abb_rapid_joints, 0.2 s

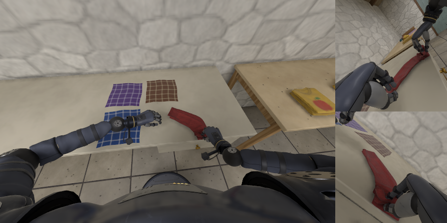R joints 13 70 -74 129 -34 -55 98, 367 -243 829, 32 4 -95, 94 11 32, 4, tips 15 33 126, 21 52 126, 3 53 127, -13 47 121, -28 49 110. L joints 40 47 -76 105 109 -13 -60, 446 23 878, 17 -50 -85, -29 80 -53, 8, tips 15 -35 124, 21 -58 125, 4 -58 125, -12 -59 122, -28 -61 109. Torso joints 753. Base. Head -5 55. Camera 122 -6 1454, 57 -5 -82, -9 -100 0
T_ROB_R: MoveAbsJ [12.5,70.2,-73.8,129.5,-33.5,-54.7,98.2], vmax, fine, tool0;
T_ROB_R: g_MoveTo 4.1;
T_ROB_R: Set_thumb [14.9,33.4,126.3];
T_ROB_R: Set_index [21.4,52.1,126.1];
T_ROB_R: Set_middle [3.4,52.9,126.8];
T_ROB_R: Set_ring [-12.8,47.3,121.2];
T_ROB_R: Set_little [-27.9,49.4,109.5];
T_ROB_L: MoveAbsJ [40.2,47.4,-76.3,105.3,108.6,-13.2,-60.2], vmax, fine, tool0;
T_ROB_L: g_MoveTo 7.9;
T_ROB_L: Set_thumb [14.9,-35.3,124.0];
T_ROB_L: Set_index [20.8,-58.1,125.2];
T_ROB_L: Set_middle [3.8,-58.3,124.9];
T_ROB_L: Set_ring [-12.3,-58.7,121.6];
T_ROB_L: Set_little [-27.8,-61.1,109.2];
Set_torso [753.1];
Set_base [0.0,0.0,0.0];
Set_head [-5.0,55.0];

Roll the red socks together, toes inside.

T_ROB_R: MoveAbsJ [14.1,71.4,-73.5,131.9,-28.1,-55.3,95.0], vmax, fine, tool0;
T_ROB_R: g_MoveTo 0.0;
T_ROB_R: Set_thumb [17.0,60.4,117.2];
T_ROB_R: Set_index [20.4,41.5,122.3];
T_ROB_R: Set_middle [4.8,45.0,123.3];
T_ROB_R: Set_ring [-12.7,47.1,121.1];
T_ROB_R: Set_little [-27.8,49.3,109.5];
T_ROB_L: Set_thumb [14.8,-35.3,124.0];
T_ROB_L: Set_middle [3.8,-58.4,125.1];
T_ROB_L: Set_little [-27.8,-61.1,109.3];
